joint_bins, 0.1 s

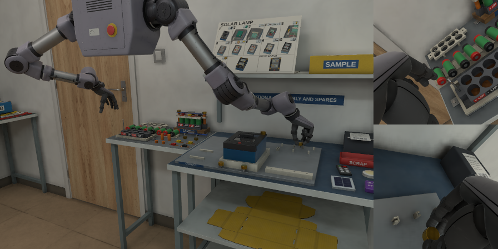R joints 6 34 63 7 -45 48, 451 -634 57, 0 -1 -100, 66 -75 1, 14, tips 14 29 124, 21 59 126, 5 58 125, -11 40 58, -27 38 54. L joints -53 51 136 0 -46 51, 275 360 178, 0 0 -100, -100 0 0, 96, tips 15 12 123, 26 -105 124, 5 -106 125, -16 -106 122, -40 -102 103. Torso joints 569. Base. Camera -875 -781 451, 85 47 -23, 48 -88 -3

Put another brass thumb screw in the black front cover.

117 128 150 123 114 140 0 128 130 128 128 127 128 128 127 128 128 128 128 128 128 128 129 127 128 129 127 126 255 128 128 128 128 128 128 128 128 128 128 128 128 128 128 128 128 128 128 128
